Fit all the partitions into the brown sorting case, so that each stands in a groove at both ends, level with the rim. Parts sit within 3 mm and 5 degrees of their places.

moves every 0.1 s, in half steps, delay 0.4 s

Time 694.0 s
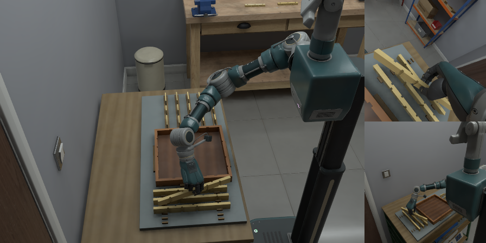C541 R506805500495600505544507411007t515535624i523557625m506557625r490541557l479540552e536743586

R518502613504440509500
R518500613504440509500e517472568
R518500613502440510500e520468569
R518502609502442510500
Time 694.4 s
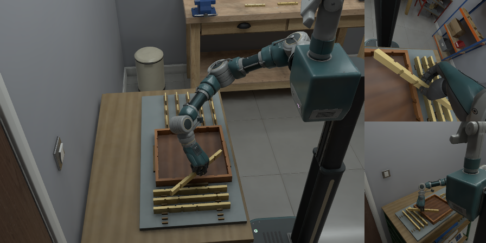C541 R509805525487599505578514439007t515535624i523557625m506557625r490542557l478541552e538740600

R514508587502454508500
R509512558501468504500
R507510527500484502500
hold
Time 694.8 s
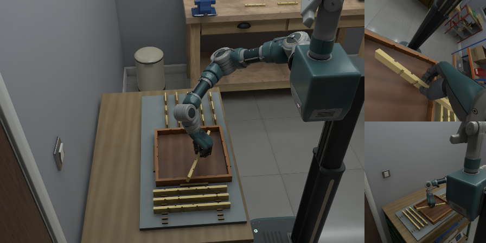C541 R513805549478598499595521479007t515535624i523557625m506556625r490542556l478542551e542734615

R502500500502500500500
hold
R501498498
hold
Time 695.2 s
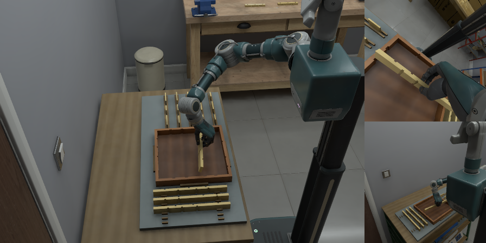C541 R515807563475597493597525503007t516535624i523557625m506556625r490542556l478542551e546731624

hold
Rt501519493r500501500
R501498498
hold
